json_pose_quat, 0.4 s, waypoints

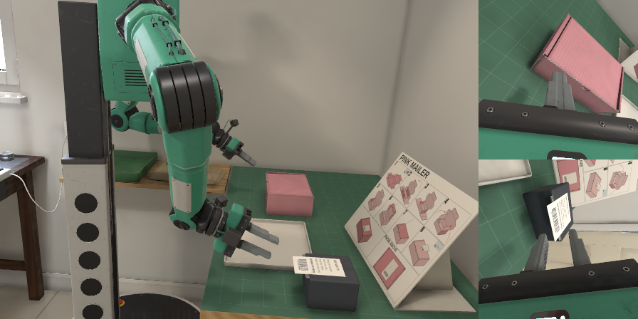R 356 -440 115, 91 -19 -38, 37 -8 92, 31. L 433 199 122, 81 -15 -56, 10 -91 39, 0. Base. Camera 134 -1263 577, 16 94 -29, 99 -15 5
{"right": {"position": [0.356, -0.440, 0.115], "rotation": [0.433, 0.644, 0.524, 0.351], "gripper": 0.031}, "left": {"position": [0.433, 0.199, 0.122], "rotation": [0.155, 0.873, 0.138, 0.442], "gripper": 0.000}, "base": [0.000, 0.000, 0.000]}

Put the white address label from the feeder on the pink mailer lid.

{"right": {"position": [0.368, -0.443, 0.103], "rotation": [0.461, 0.624, 0.508, 0.373]}}
